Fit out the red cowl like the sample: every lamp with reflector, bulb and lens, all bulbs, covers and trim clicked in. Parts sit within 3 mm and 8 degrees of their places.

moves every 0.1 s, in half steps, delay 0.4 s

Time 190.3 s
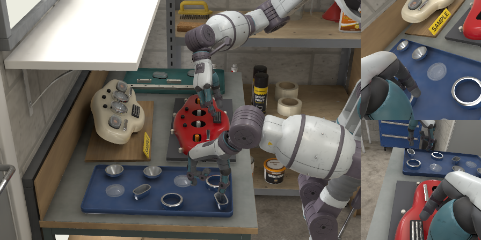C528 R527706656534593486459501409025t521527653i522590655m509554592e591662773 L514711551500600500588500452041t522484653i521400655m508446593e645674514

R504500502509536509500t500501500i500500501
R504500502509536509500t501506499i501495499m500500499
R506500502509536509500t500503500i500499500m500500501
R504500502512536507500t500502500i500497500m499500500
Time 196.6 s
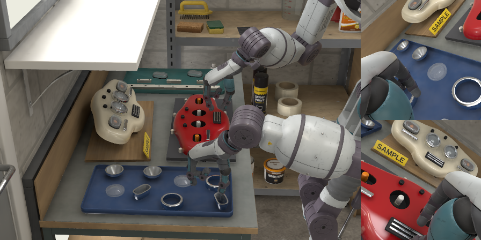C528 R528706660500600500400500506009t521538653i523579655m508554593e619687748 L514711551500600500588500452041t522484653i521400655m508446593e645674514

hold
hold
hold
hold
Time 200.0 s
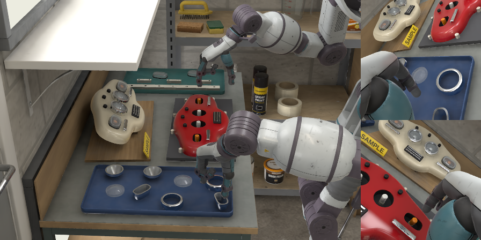C528 R527696694500600501401500488066t522496653i521610655m508554593e645686751 L519710550499600500562501422041t522484653i522400655m508446593e642662501

R495508608500486500500t500505500i501496492e532436560 L508510499500532498500
R495512606500486500500t500506500i501496492e527442550 L506508498500524498500
R496514598500488500500t500505500i502496492 L504506498500516498500
R497512576500490500500t500505497i502496492
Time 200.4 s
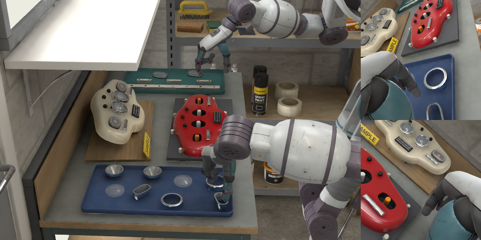C528 R526695717500600501403500476054t522504653i522602652m508554593e651671770 L522712549499600500540500408041t522484653i522400655m508446593e637658497

R499508550500494500500t500507493i501496495
R500504524t500506491i500496497
Rt501505491i500496499
R500500500t502504492i501496500
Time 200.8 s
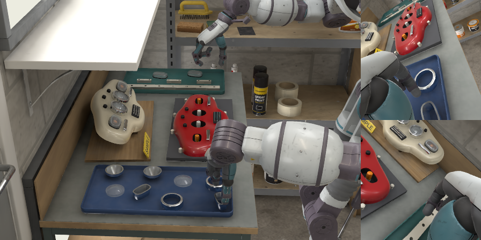C528 R525698738500600500406500466045t522510653i523595641m508554593e657659781 L523714549500600500523500403041t522484653i522400655m508446593e633656495

Rt502504492i501495500
Rt501504492i500495500
Rt500504495i500495500 L500502500
Rt500504497i500495500 L502512500502500502500
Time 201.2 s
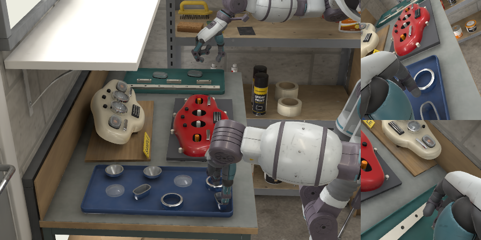C528 R525698745500600500407500463034t522518644i525590635m508554593e658655784 L523713549500600500522500402041t522484653i522400655m508446593e632656495

Rt500504499i500495500 L502524500
Ri501495500 L502530500
Rt500505500i500495500 L500526500
Rt500505500i500495500 L500516500
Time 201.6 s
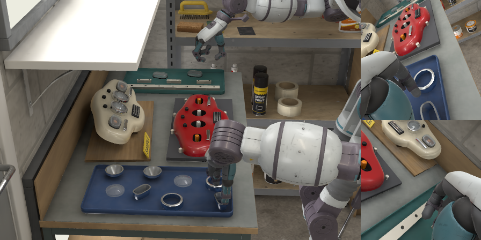C528 R525699745500600500407500464025t524524634i525584635m508554593e658655784 L523714549500600500522500402041t522484653i522400655m508446593e632656495

Rt500505500i500495500
Rt500505500i500495500
Rt500505500i500495500
Rt500505500i501495500
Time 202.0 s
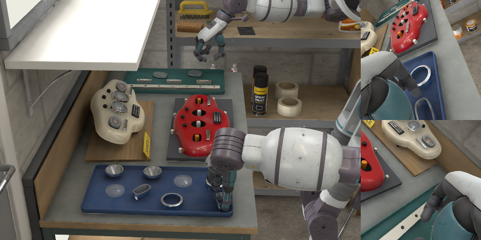C528 R525699745500600500407500464017t524529633i526578635m508554593e658655784 L524719549499600501522501402041t522484653i522400655m508446593e633658496

Rt500505500i501495500 Lt500497500i500503500
Rt500505500i501495500 Lt500495500i500505500
Rt500505500 Li500505500
Rt500505500 Lt500496500i500505500
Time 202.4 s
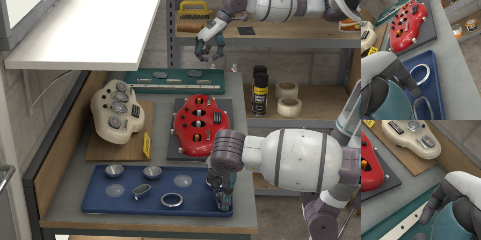C528 R525699745500600500407500464006t524536633i527571636m508554593e658655784 L524719549499600501522501402041t522484653i522400655m508446593e634658496

Rt500505500 Lt500496500i500505500
Rt500505500 Lt500501500i500501500
Rt500505500 Lt500498499i500503499m500500499
Rt500505500 Lt501494499i501507499m500501496
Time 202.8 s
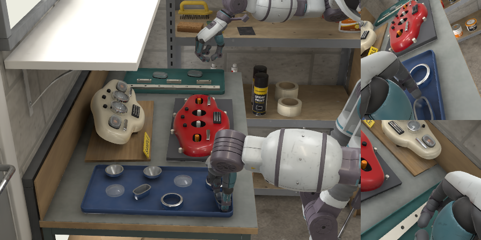C528 R525699745500600500407500464000t524541634i528566636m508554593e658655784 L524719549499600501522501402035t522481654i522404655m508446593e634658496

Rt500501499i500499499 Lt501493499
Rt501504497i501495497m500500496 L500496500t501492499m500500496
Rt500502498i500497498 L500490500t500492499i501506499m500500496
Ri500498499m500500496 L500482500m500500496
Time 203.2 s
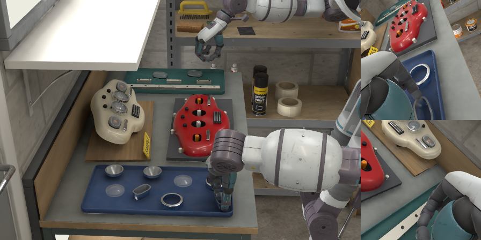C528 R525699745500600500407500464000t524547634i528565636m508554593e658655784 L524719549499600501522501402034t521480653i522406655m508446593e634658496

Rm500500496 L500480500i501507499m500500496
L500478500
Rt501502499 L500478500m500500496
Rt501501499i501499499 L498482500
